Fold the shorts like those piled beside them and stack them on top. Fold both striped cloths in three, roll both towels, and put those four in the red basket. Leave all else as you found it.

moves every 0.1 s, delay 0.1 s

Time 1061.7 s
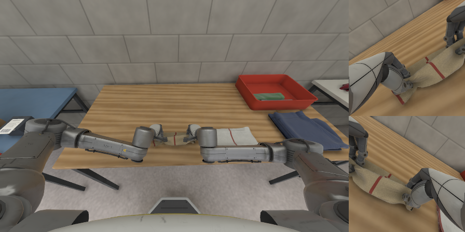C549 R521658342486599500496499600000t519548631i523564635m506564636r489558631e616607294 L478658342514599501497501400001t516465634i524447635m509448636r489449632e384592306 E500549

Rt502522489 Lt505462483
Rt502522489 Lt505462483
Rt502522489 Lt505462483
Rt502522489 Lt505462483
Rt502522489 Lt505462483
Rt502522489 Lt505462483
Rt502522489 Lt505462483
Rt502522489 Lt505462483
Rt502522489 Lt505462483
Rt502522489 Lt505462483
Rt502522489 Lt505462483
Rt502522489 Lt505462483
Rt502522489 Lt505462483
Rt502522489 Lt505462483
Rt502522489 Lt505462483
Rt502522489 Lt505462483
Rt502522489 Lt505462483
Rt502522489 Lt505462483
Rt502522489 Lt505462483
Rt502522489 Lt505462483
Rt502522489 Lt505462483
Rt502522489 Lt505462483
Rt502522489 Lt505462483
Rt502522489 Lt505462483
Rt502522489 Lt505462483
Rt502522489 Lt505462483
Rt502522489 Lt505462483
Rt502522489 Lt505462483
Rt502522489 Lt505462483
Rt502522489 Lt505462483
R501499500t502522489 L499499500t505462483
R501496500t502522489 L499497500t505462483
R501494499t502522489 L499495500500500500500t505462483
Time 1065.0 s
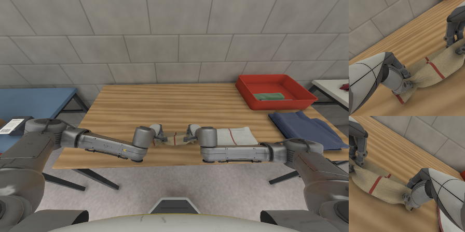C549 R522658342486599500496499600000t518548631i523564635m506564636r489558631e616607294 L478658342514599500497501400001t516465634i524448635m509448636r489449632e384592306 E500549

R500492499t502523488i498479491m500488494 L499493499t505462483e499493503
R500492499t502523488 L499491499499500500500t505462483
R501491500t502523488 L499491499t505462483
R501489500t502523489r500499500e502491506 L499489499t505462483
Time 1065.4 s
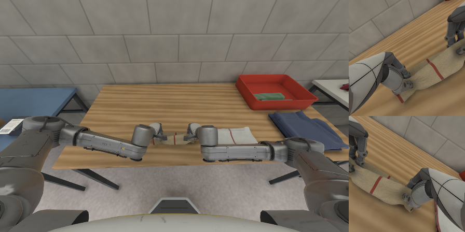C549 R521656341486599500496500600000t518548631i521564635m507563636r489558631e616606294 L478655342514599500497500400001t516465634i524448635m509448636r489449632e383590307 E500549

R501485500t502523489 L499485500t505462483
R501483500t502523489 L499483500t505462483
R501483501t502523488r500499500 L499483500t505462483
R501483500t502523488i500478491m499488495 L498483500t505462483
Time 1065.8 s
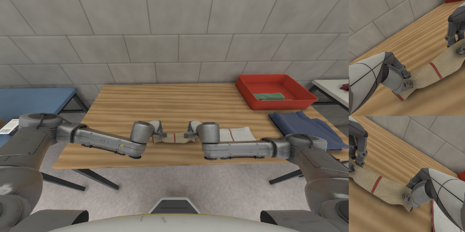C549 R522650341486599500496500600000t518548631i521564636m507563636r489557632e617603296 L478650342514599499497500400001t516465634i524447635m509448636r489449632e383587308 E500549

R501483500t502523488 L498483500t505462483
R501483501t502523488 L499483501t505462483e498486505
R502484501t502523488r500499500 L499484500t505462483
R502489500t502524488 L499490499t505462483
